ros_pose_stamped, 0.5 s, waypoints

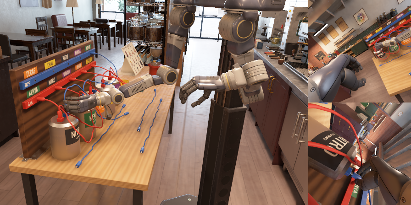R 670 -178 239, 85 -52 -9, 52 85 1, 11, tips 14 33 125, 19 59 126, 3 58 126, -14 52 122, -28 51 109. L 285 269 398, 37 -31 -88, -78 41 -47, 27, tips 15 -26 124, 21 -67 125, 4 -68 125, -13 -68 121, -27 -70 109. Base. Camera 743 1010 734, -37 -85 -37, -92 38 4
right_pose: {position: {x: 0.6703, y: -0.1781, z: 0.2392}, orientation: {x: 0.204, y: 0.710, z: -0.177, w: 0.650}}
right_gripper: {position: 0.0107}
right_thumb: {thumb_x: 0.0139, thumb_y: 0.0326, thumb_z: 0.1245}
right_index: {index_x: 0.0187, index_y: 0.0588, index_z: 0.1263}
right_middle: {middle_x: 0.0031, middle_y: 0.0579, middle_z: 0.1261}
right_ring: {ring_x: -0.0136, ring_y: 0.0521, ring_z: 0.1222}
right_little: {little_x: -0.0279, little_y: 0.0514, little_z: 0.1094}
left_pose: {position: {x: 0.2855, y: 0.2686, z: 0.3977}, orientation: {x: -0.490, y: 0.836, z: -0.234, w: 0.083}}
left_gripper: {position: 0.0266}
left_thumb: {thumb_x: 0.0153, thumb_y: -0.0259, thumb_z: 0.1240}
left_index: {index_x: 0.0211, index_y: -0.0672, index_z: 0.1251}
left_middle: {middle_x: 0.0039, middle_y: -0.0679, middle_z: 0.1252}
left_ring: {ring_x: -0.0129, ring_y: -0.0680, ring_z: 0.1215}
left_little: {little_x: -0.0271, little_y: -0.0701, little_z: 0.1094}
base: {forward: 0.0000, left: 0.0000, turn_left: 0.000}

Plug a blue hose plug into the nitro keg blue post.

right_pose: {position: {x: 0.6702, y: -0.1787, z: 0.2155}, orientation: {x: 0.244, y: 0.698, z: -0.131, w: 0.660}}
right_gripper: {position: 0.0003}
right_thumb: {thumb_x: 0.0223, thumb_y: 0.0831, thumb_z: 0.0945}
right_index: {index_x: 0.0190, index_y: 0.0281, index_z: 0.1114}
right_middle: {middle_x: 0.0048, middle_y: 0.0419, middle_z: 0.1186}
right_ring: {ring_x: -0.0119, ring_y: 0.0436, ring_z: 0.1190}
right_little: {little_x: -0.0279, little_y: 0.0504, little_z: 0.1094}
left_pose: {position: {x: 0.2849, y: 0.2693, z: 0.3977}, orientation: {x: -0.490, y: 0.836, z: -0.233, w: 0.084}}
left_gripper: {position: 0.0268}
left_thumb: {thumb_x: 0.0152, thumb_y: -0.0261, thumb_z: 0.1239}
left_middle: {middle_x: 0.0040, middle_y: -0.0675, middle_z: 0.1252}
left_ring: {ring_x: -0.0129, ring_y: -0.0680, ring_z: 0.1214}
left_little: {little_x: -0.0271, little_y: -0.0703, little_z: 0.1095}
